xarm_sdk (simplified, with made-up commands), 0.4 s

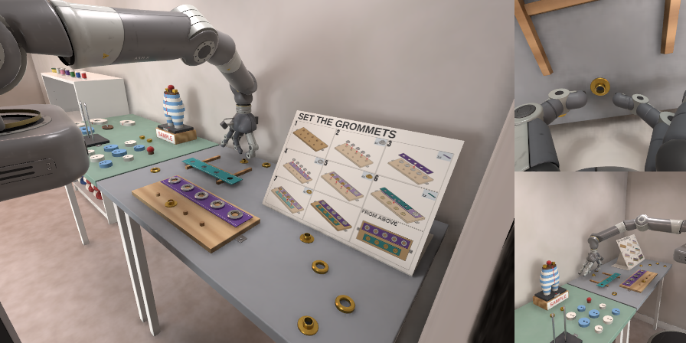R 745 288 33, 0 0 -100, 10 100 0, 36, tips 0 -31 158, 30 125 157, 0 28 160, -30 125 157. Camera 108 -553 435, 59 70 -41, 77 -64 1
arm.set_servo_cartesian([744.6, 287.6, 33.2, -180.0, 0.0, 174.4])
arm.set_gripper_position(199)
arm.move_thumb(0.0, -30.6, 157.6)
arm.move_index(30.3, 124.9, 156.7)
arm.move_middle(0.0, 28.3, 160.3)
arm.move_ring(-30.3, 124.7, 156.8)

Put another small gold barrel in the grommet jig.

arm.set_servo_cartesian([745.1, 288.7, 13.6, -180.0, 0.1, 174.5])
arm.move_thumb(0.0, -31.2, 157.7)
arm.move_index(30.3, 125.1, 156.4)
arm.move_middle(0.0, 28.7, 160.2)
arm.move_ring(-30.3, 124.9, 156.6)
